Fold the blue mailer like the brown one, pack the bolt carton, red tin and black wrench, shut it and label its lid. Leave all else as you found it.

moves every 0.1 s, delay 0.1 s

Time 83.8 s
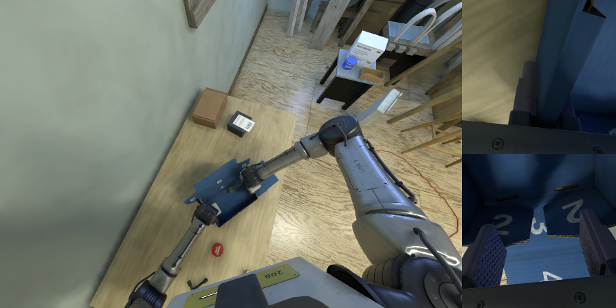C569 R521700284500600500444500583071e584606304 L475713250500600500583500556009e431658182

hold
hold
L500514499500500500508
hold
hold
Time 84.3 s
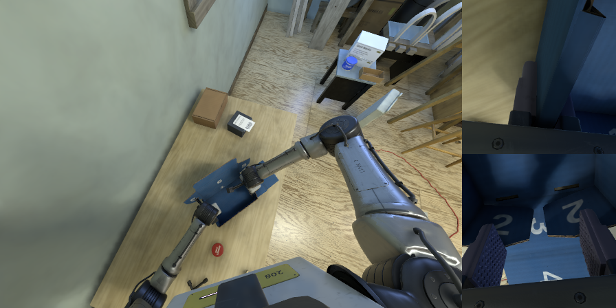C569 R521700284501600500444500583071e584606304 L475713250500600500583500556009e431658182

hold
L500514499
L500510499500500500508
hold
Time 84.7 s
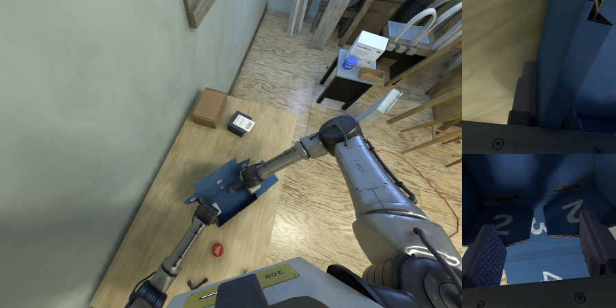C569 R521700284500600500444500583071e584606304 L475715250499600500583501556010e431658182

L500509499
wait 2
R503488501499501501500 L499506499500500499507
R506475503499502501500 L499504498
R504479504499502500500 L499503498
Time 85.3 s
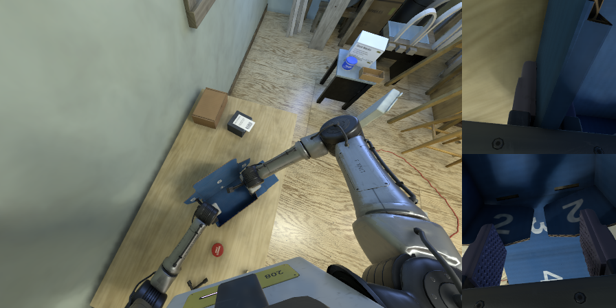C569 R522698284500600500445500583072e586605304 L475714250500600500583500556009e431658182

R503491503499503500490
R514493508496513501500
R528489517492524502480e537484493
R536490522490530502500
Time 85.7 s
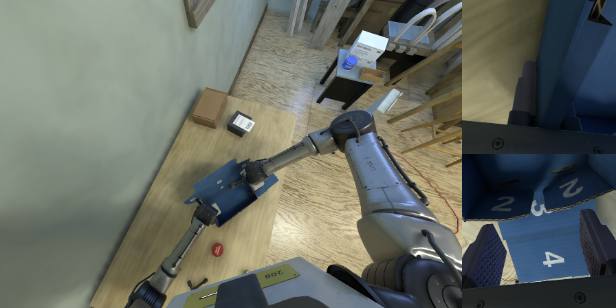C569 R525691286499600497453502588072e592600304 L475714250500600500583500556009e431658182

R535494523490531502470
R535497522490531502500
R534498521490531502477
R532501520490531502500
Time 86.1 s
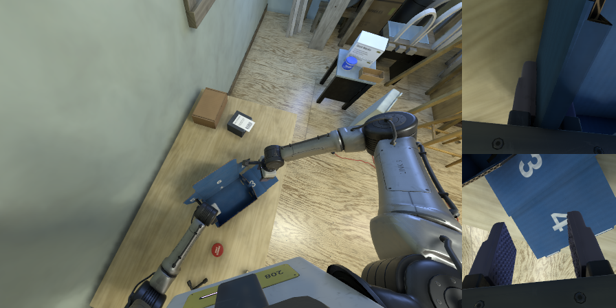C569 R540688296491598484496515599047e610594298 L474715250500600500583500556009e430658182

R529506519490530502485
R525515517490530501500e513504489
R521523514490531501490e507509491
R517528512490530502500e503515491
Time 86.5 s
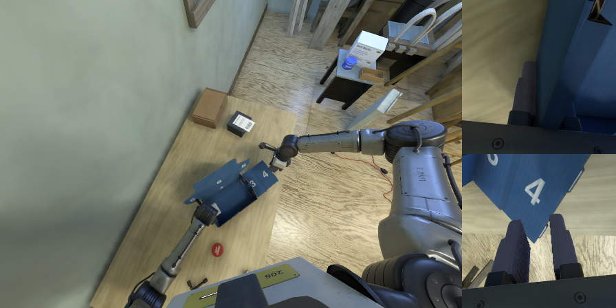C569 R553691304479595476540530587023e620594291 L474714250500600500583500556009e430658182

R515532510490529503495e500520491
R510538507490524504500
R504541503490518506500
R494529495493510506500
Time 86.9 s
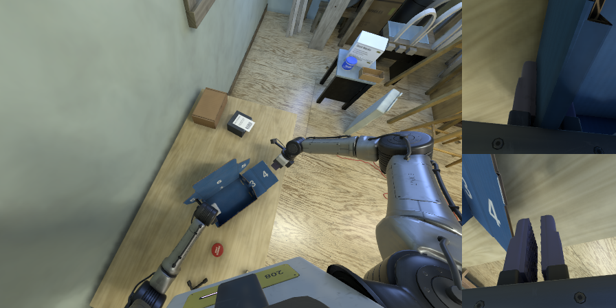C569 R559704309465590473569544557008e619602287 L474714250500600500583500556009e430658182

R485510489496504505500
R482488488
R482471488500500501506
R480460484e511472507
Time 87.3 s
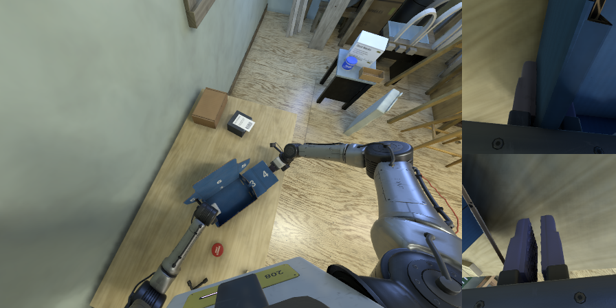C569 R554710305456585470570553547008e617609285 L474714250500600500583500556009e431658182

R476457479500499500520
R473464477
R471473478499500500534
R466482476
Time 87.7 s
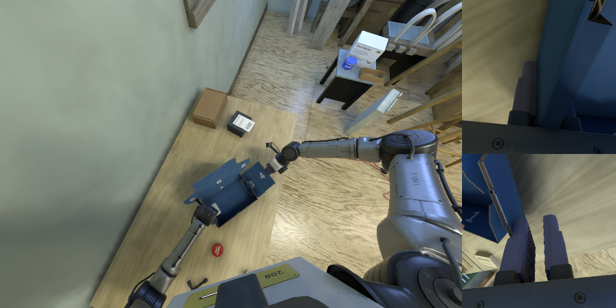C569 R544693298456585471570553548017e621599288 L474715250500600500583500556009e430658182

R462489474500500500530
R461499473e474508515
R464506475
R478506484
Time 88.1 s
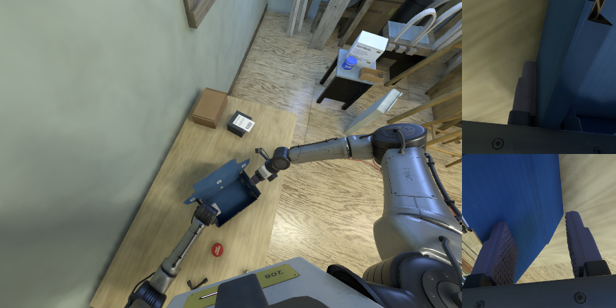C569 R529688287456585471570553547053e614599293 L474715250500600500583500556009e430658182

hold
hold
hold
R492510495500500500510
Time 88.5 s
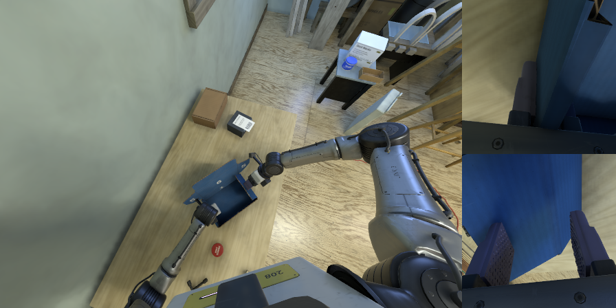C569 R523689283456585471570553547056e609601295 L474715250500600500583500556009e430658182

R486520491500500499506
R486522491502500496500 L500503499500500500500
R492519495505500492496
R495515496508500489500
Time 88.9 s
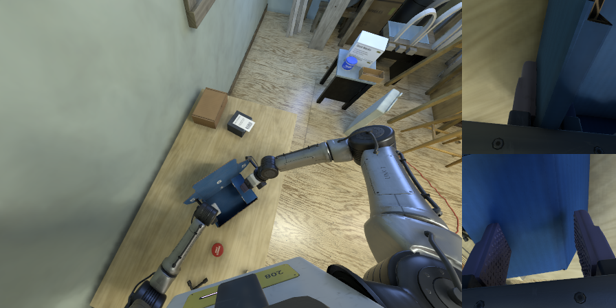C569 R519696281458586471572551548065e604607296 L474715250500600500583500556009e430658182

R498514498509500487493
R499513498508500489500
R499513498506500491496e483509502
R499513499506500491500
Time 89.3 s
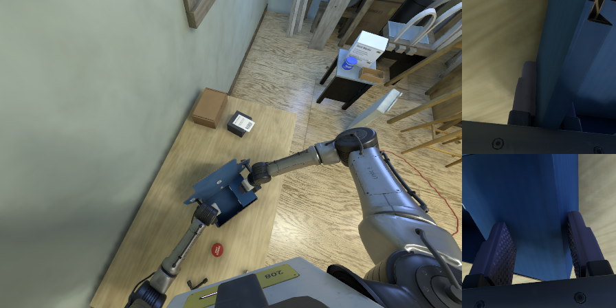C569 R518701280473595482578533553051e597611296 L474715250500600500583500556009e431658182

R499515499506500491492
R500514499507500489500
R500513498508500488492
R502512499509500488500
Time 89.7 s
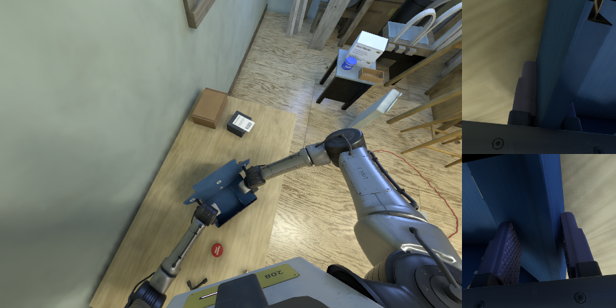C569 R518706281488599492582515555040e590614297 L474715250499600500583501556009e430658182

R502511499508500488497
R504508500507500490500
R504506501505500492490
R504505501
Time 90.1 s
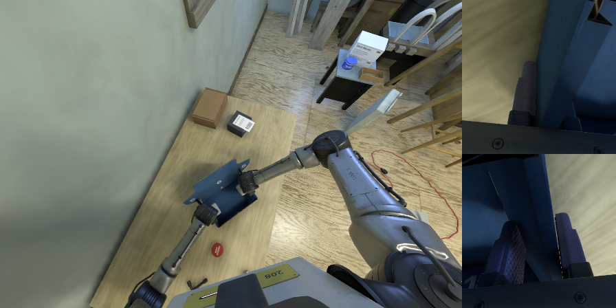C569 R520709282506600504583493556031e583617298 L474715250500600500583500556009e431658182

R502505500500500500490e499499501
R503505500498500502490
R503506501497500503490
R504507501497500503490
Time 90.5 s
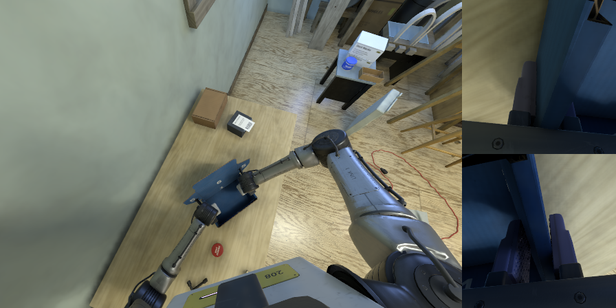C569 R521709282505600504583494556021e583616298 L474715250499600500583501556009e430658182

R504508501498500503491
hold
R503509500
hold
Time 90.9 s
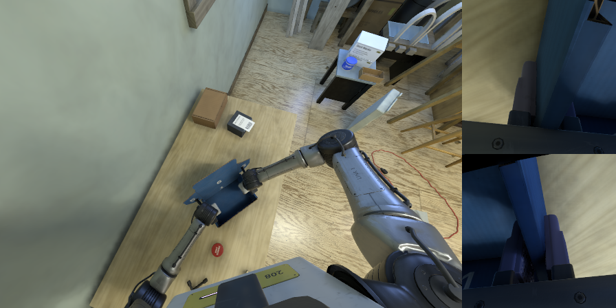C569 R521709283499600499583502556013e587615298 L474715250500600500583500556009e430658182

hold
R503509500501500499490
R502507500501500499510
R502504500501500499503
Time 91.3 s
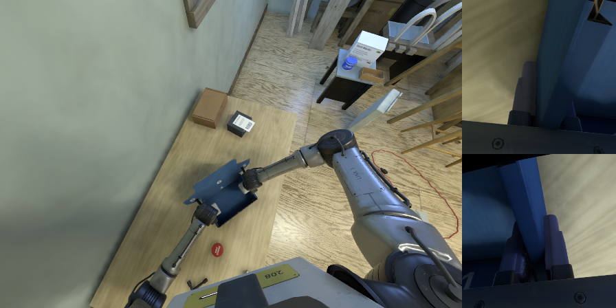C569 R521709283498600499583502556012e587615298 L474715250500600500583500556009e430658182

R502507499
R502513499
R501513499500500498483
hold
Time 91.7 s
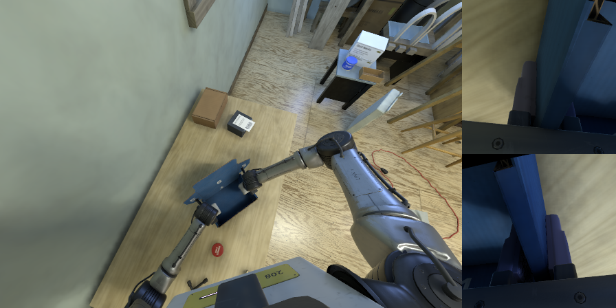C569 R521711282499600500583501556015e587617297 L474714250500600500583500556009e431658182

hold
R500506499500500500500
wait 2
R500509499500500500508
R500513499
R500516499
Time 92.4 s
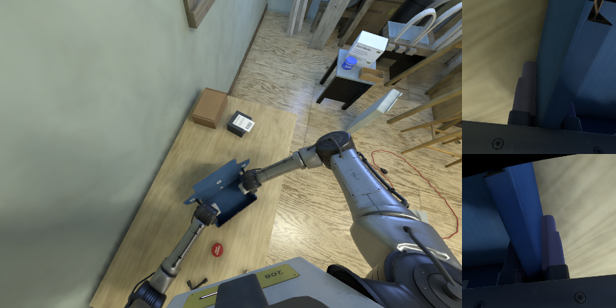C569 R522712283500600500583500556008e586617297 L474715250499600500583501556009e430658182

R500518498
R500512498500500500508
hold
hold
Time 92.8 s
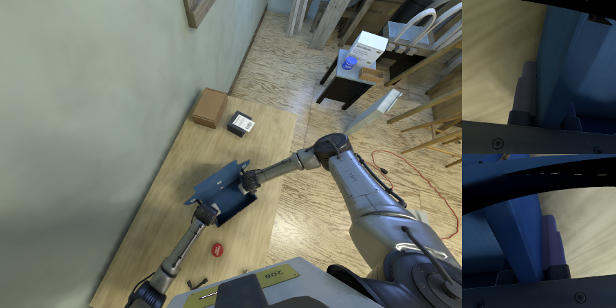C569 R522715283500600500583499556010e585619296 L474715250499600500583501556009e430658182

hold
hold
hold
hold
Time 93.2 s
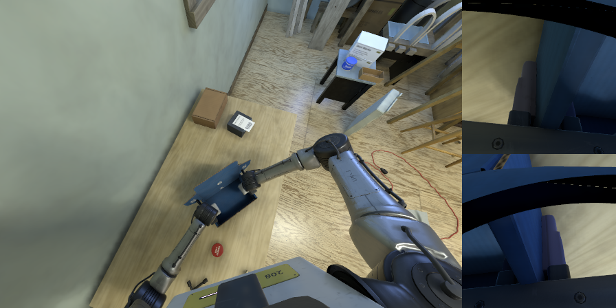C569 R522715283500600501583499556009e585619296 L474715250499600500583501556009e430658182

R500508498499500501511 L500503499500500499511
hold
hold
hold
hold
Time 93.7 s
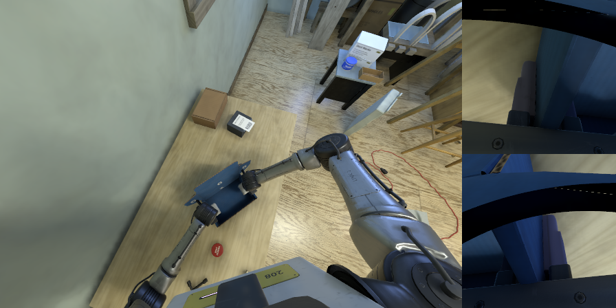C569 R521715283500600500583500556015e585619296 L474714250500600500583500556015e430658182

hold
R501508498 L500505499
R501509498 L500509499
L500511499
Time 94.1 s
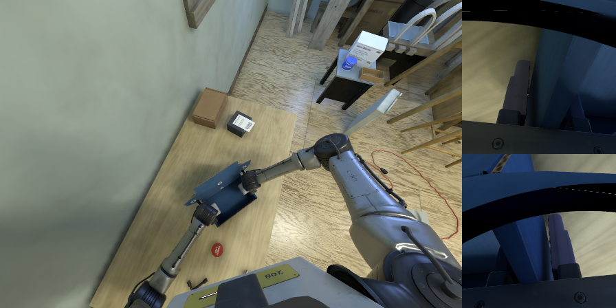C569 R521715283499600500583501556020e585619296 L474715250500600500583500556020e430658182

R501510498500500499500
R501506498500500499506 L500506499499500501506
R501498498e498497503 L500499499
R501495498 L500496499
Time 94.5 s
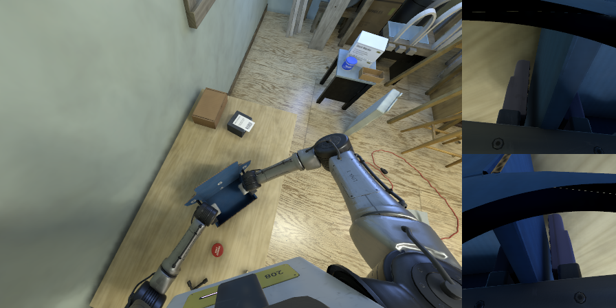C569 R521714283500600500583500556020e585619296 L474715250500600500583500556020e430658182

hold
L500498500
hold
hold
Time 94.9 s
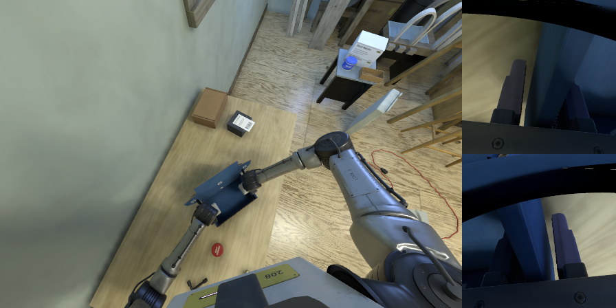C569 R522713282500600500583500556026e585618297 L475713250500600500583500556026e430658182

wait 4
L500501500
R500500500
hold
hold
hold
R500498500 L500498501
R500492500e500492500 L500492501e498491502
R500484500e500483499 L500484500e498482502
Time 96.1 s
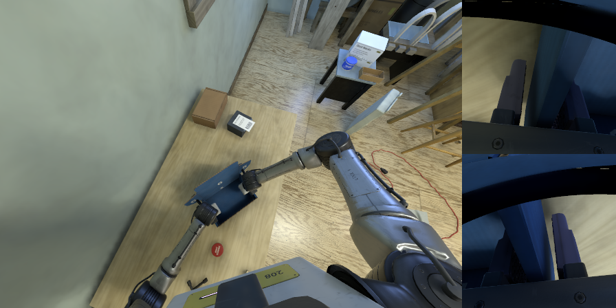C569 R522713282500600500583500556026e585617297 L474713250500600500583500556026e431658182

R500477501e501477500 L500477500e499477500
R500474500e502477501 L500474500e499478500
R500476500e501477501 L500476500e499479500
R500479500e500479500 L500479500e500479500
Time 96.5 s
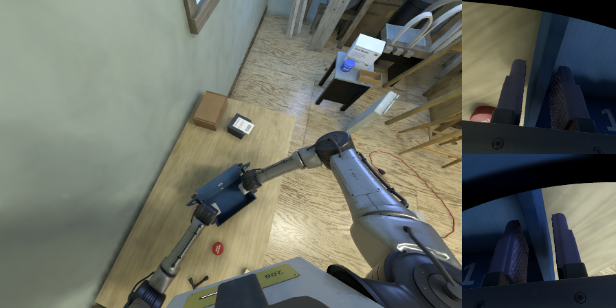C569 R522712282500600500583500556026e586616297 L475712250500600500583500556026e430657182

R500483500e499481499 L500482500e501479500
R500489500e498485498 L500488500e501482500
R500496499e498493499
R500500499
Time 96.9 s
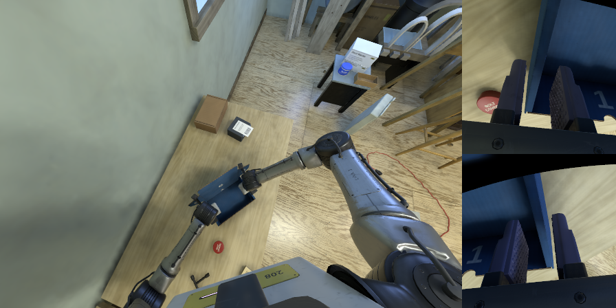C569 R522713283500600500583500556026e585618297 L475713250500600500583500556026e430658182

hold
hold
L500500500
R507497504 L502498493500503500500
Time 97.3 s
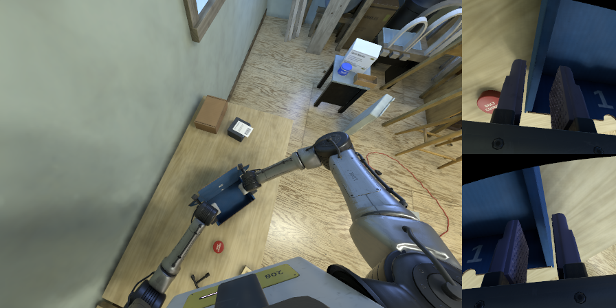C569 R522713282500600500583500556026e585618297 L474714250500600500583500556026e430658182

R522492511 L507493479500508500500
R539488518 L514492463500514500503
R549485523e542472500 L519497448500520500500
R548485522e539472498 L521501440500523500512
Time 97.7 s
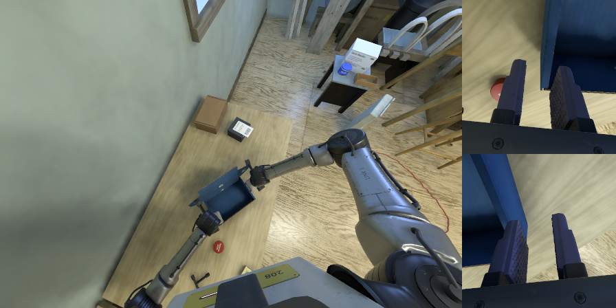C569 R533710288500600500583500556026e594613297 L478711239500600500590500543026e428657177

R536488518e530478497 L520502438500524499500
R522492511e518486497 L520502437500525499514
R509497505 L520502437500524500500
L521502438500524500514e495492480
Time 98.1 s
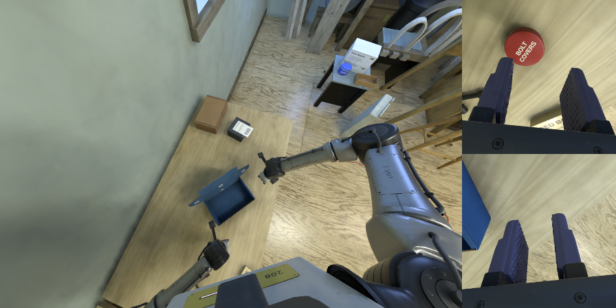C569 R547705294500600500583500556026e607604296 L487712212500600501600500507050e423653165

L521502438499524500500e497494483
L520502439499524500514e500493484
R500499500 L521502438500524500500e504493484
L521504441500523500510e506496485
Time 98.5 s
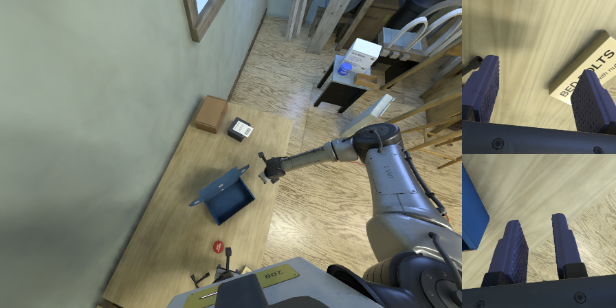C569 R547705294500600500583500556026e607603296 L496713185500600500596500471073e422649157

L519508447500521500500e509498488
L515510456500517500504e509499492
L511511466500513499500
L507509478499509500500
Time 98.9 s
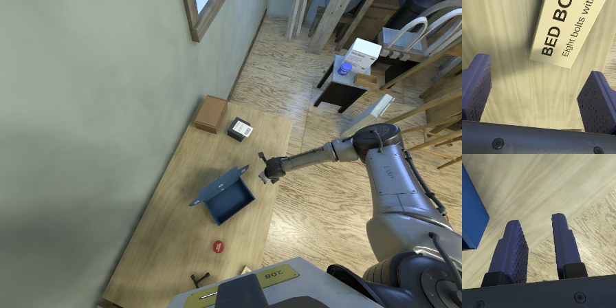C569 R547705294500600500583500556026e607603296 L503716164500600501584501445084e425648152

L504504490499504500500
L502501498
hold
L499500500
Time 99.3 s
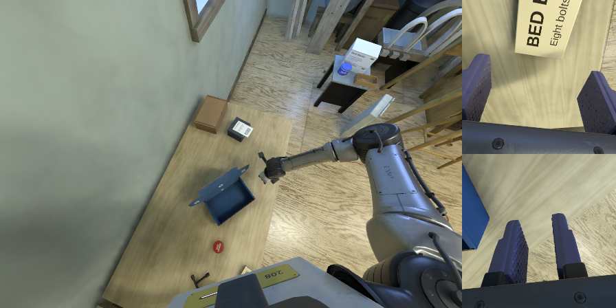C569 R547705294500600500583500556026e607603296 L505718159500600500580500440084e427648151

hold
hold
hold
L500499500
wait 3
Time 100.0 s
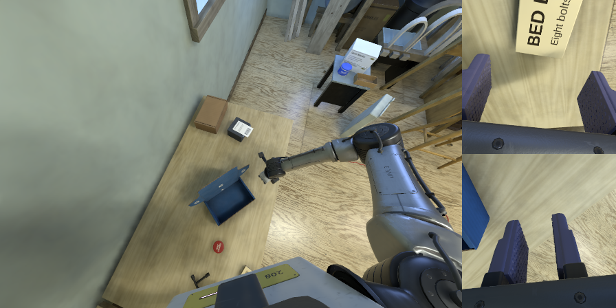C569 R547705294500600500583500556026e607603296 L505718159500600500580500441084e427648151

L507509509
L514518518500500500497
R501500501 L520529525
L519535526
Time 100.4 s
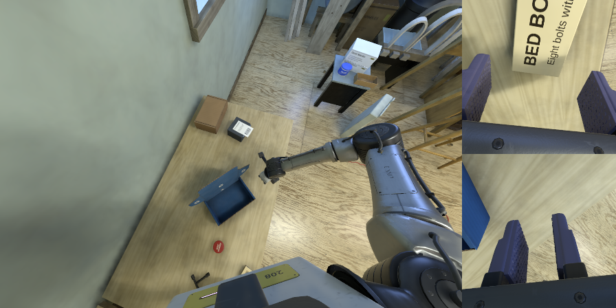C569 R547705294500600500583500556026e607603296 L509723164500600500580500441084e430650153

L512532517500501500500
L504524506
L500513499500500500497
hold
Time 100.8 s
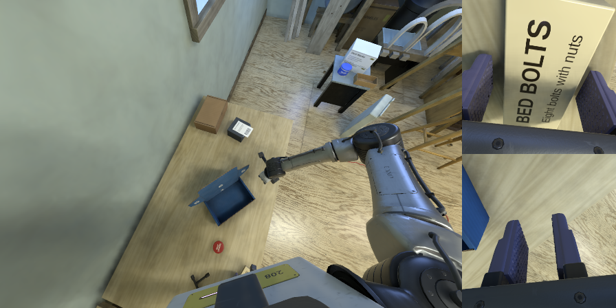C569 R547705294500600500583500556026e607603296 L513736170500600500580500440078e440654159

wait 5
L500500500500500500497
hold
hold
hold
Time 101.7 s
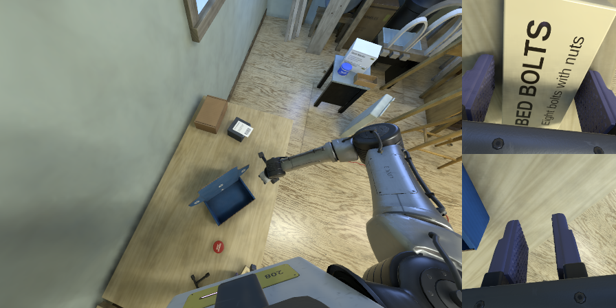C569 R547705294500600500583500556026e607603296 L513736170500600500580500440078e440654159

hold
L500500500500500500497
hold
L500500500500500500497
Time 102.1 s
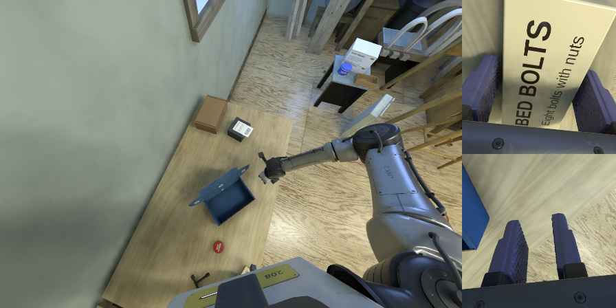C569 R547705294500600500583500556026e607603296 L513736170500600500580500440072e440654159

hold
L500500500500500500497
hold
L500500500500500500497
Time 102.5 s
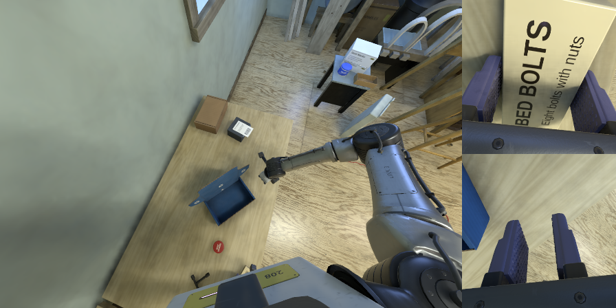C569 R547705294500600500583500556026e607603296 L513736170500600500580500440066e440654159

hold
L500500500500500500497
hold
L500500500500500500497
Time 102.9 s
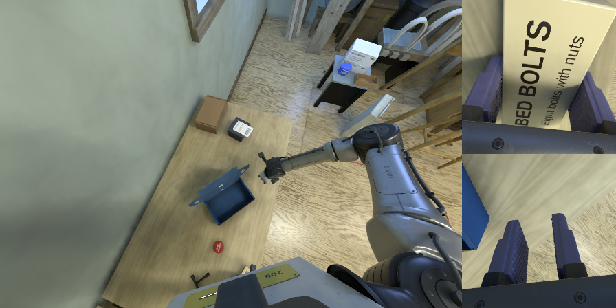C569 R547705294500600500583500556026e607603296 L513736170500600500580500440060e440654159

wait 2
L500493500499500498500e493500502
L501481500498500495500e485498500
L500468511499502492497e479497502
L499459530501504491500e475499510
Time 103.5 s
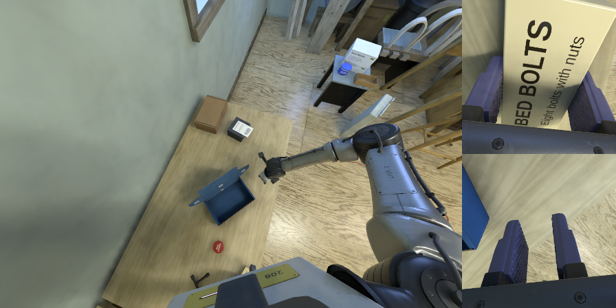C569 R547705294500600500583500556026e607603295 L513733170503600499580497440060e437654159

L497463550503506493500e478503522
L495473562505508495500e484506532
L494482566507509497500e488507538
L494485567507509497500e490506541
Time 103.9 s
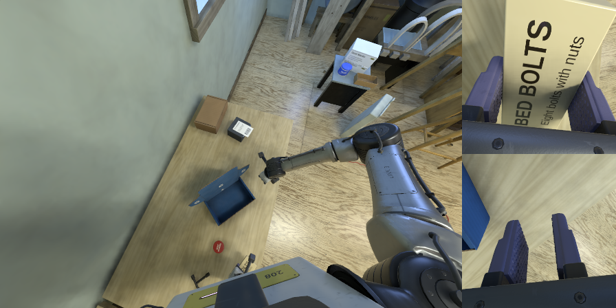C569 R547705294500600500583500556026e607603295 L512718188514599501574491433060e428655168

L494485568507509497500e492505542
L494485568507508498500e493503543
L493487568505507500500e496502546
L493491566502506502500e501500547
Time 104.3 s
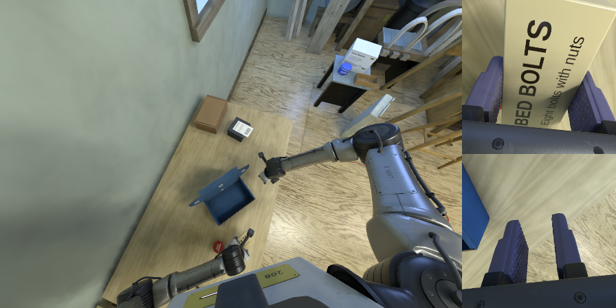C569 R547705294500600500583500556026e607603296 L509712218518598509564496423060e424657186

L492494568500505504500e506499549
L492496567497504507500e512497551
L492498564496502508500e516495550
L493498558496502508500
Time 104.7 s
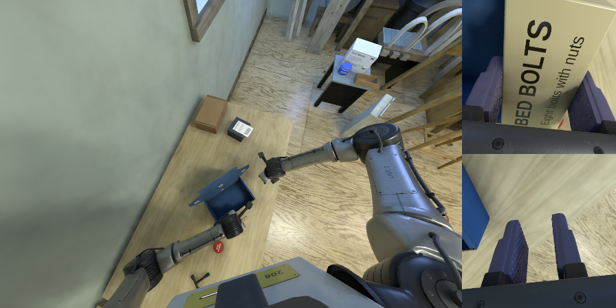C569 R547705294500600500583500556026e607603296 L506710247512599507558499418060e427657208

L493498549496502507500
L494498540497501506500
L496507527498500504500
L498520512
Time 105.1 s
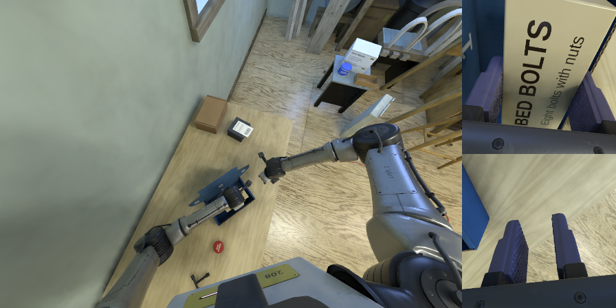C569 R547705294500600500583500556026e607603295 L503710268502600501556500417060e434654224

L500530502
L500534498
L501533499
L500533500
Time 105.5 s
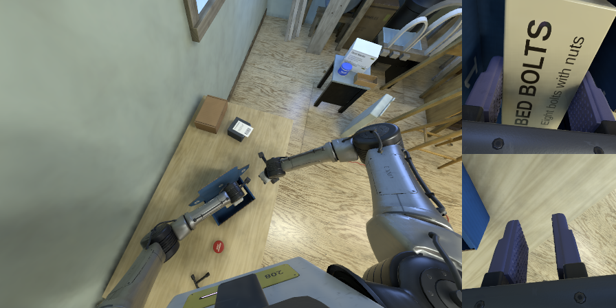C569 R547705294500600500583500556026e607603296 L503722272500600500556500417060e439654226

L500526500
L500516499
L500507500
hold
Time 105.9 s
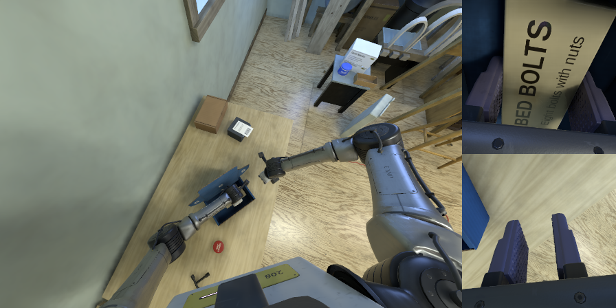C569 R547705294500600500583500556026e607603296 L503734272500600500556500417060e444655226

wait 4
L500499501
hold
hold
L500501501500501500512
hold
hold
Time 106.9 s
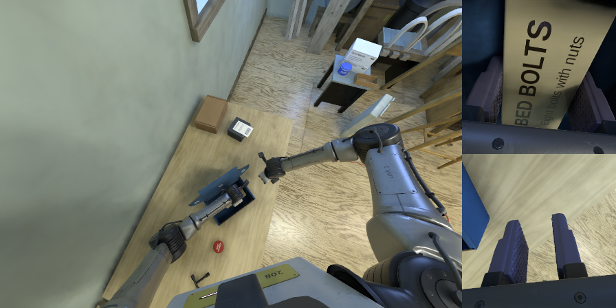C569 R547705294500600500583500556026e607603296 L503735272500600500555500417060e445655226

hold
hold
hold
R494501491500503500505 L500490499
